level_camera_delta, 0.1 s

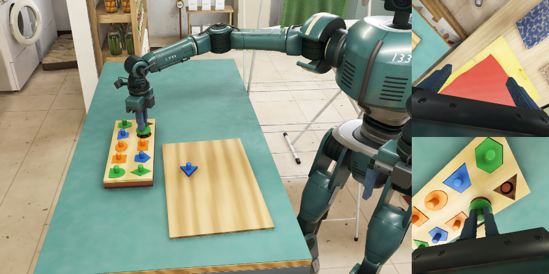R -211 685 1165, 1 100 1, 31 -1 95, 15. L 360 516 570, 0 100 0, 69 0 -73, 110. Base. Camera 755, 0 53 85, 100 0 0

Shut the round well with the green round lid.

R500503500500500500497 B500500500
